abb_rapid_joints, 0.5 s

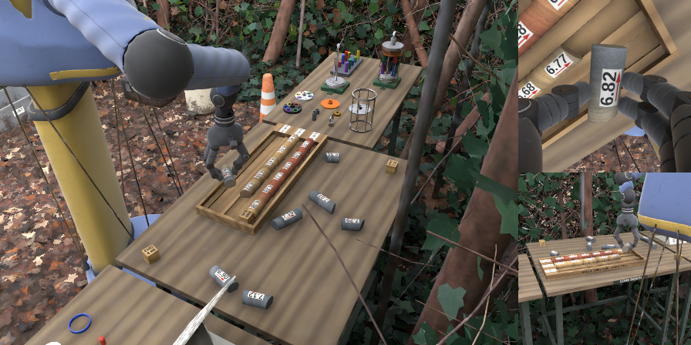R joints 82 56 -117 129 -68 -22 -40, 465 -304 115, -5 -2 -100, -94 -34 5, 28, tips 0 -25 176, 15 26 178, -15 25 178. Torso joints 865. Base. Camera 605 -1410 953, -3 79 -61, 100 1 -4
MoveAbsJ [81.9,55.6,-117.2,128.9,-67.5,-22.3,-39.7], vmax, fine, tool0;
g_MoveTo 28.2;
Set_thumb [0.0,-25.2,175.8];
Set_index [15.2,26.0,178.0];
Set_middle [-15.2,25.1,177.8];
Set_torso [865.0];
Set_base [0.0,0.0,0.0];

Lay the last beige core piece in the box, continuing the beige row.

MoveAbsJ [79.5,60.4,-115.6,125.2,-63.1,-24.0,-3.8], vmax, fine, tool0;
g_MoveTo 13.2;
Set_thumb [0.0,1.4,165.0];
Set_index [15.2,4.3,170.7];
Set_middle [-15.2,3.3,169.9];
